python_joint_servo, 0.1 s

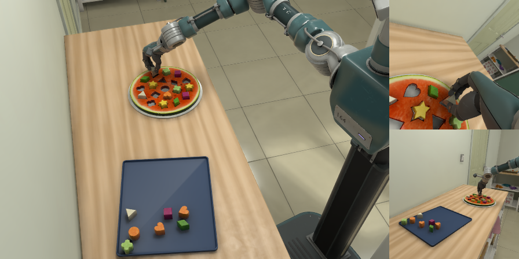R joints 50 95 -78 79 58 -46 76, 371 -715 55, 0 -1 -100, 34 -94 1, 13, tips 15 33 124, 24 61 125, 6 61 125, -10 43 56, -22 42 51. Torso joints 741. Base. Camera 803 465 1067, -31 -60 -74, -89 46 0
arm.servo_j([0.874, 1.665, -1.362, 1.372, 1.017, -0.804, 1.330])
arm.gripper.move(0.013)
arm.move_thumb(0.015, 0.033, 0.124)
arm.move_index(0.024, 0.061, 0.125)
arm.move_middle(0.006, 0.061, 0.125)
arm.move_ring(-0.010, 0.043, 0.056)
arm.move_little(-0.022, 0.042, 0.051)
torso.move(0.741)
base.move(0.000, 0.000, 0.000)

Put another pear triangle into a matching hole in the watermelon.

arm.servo_j([0.860, 1.649, -1.376, 1.357, 1.005, -0.783, 1.350])
arm.gripper.move(0.000)
arm.move_thumb(0.016, 0.043, 0.121)
arm.move_index(0.023, 0.056, 0.123)
arm.move_middle(0.006, 0.055, 0.123)
arm.move_ring(-0.011, 0.043, 0.056)
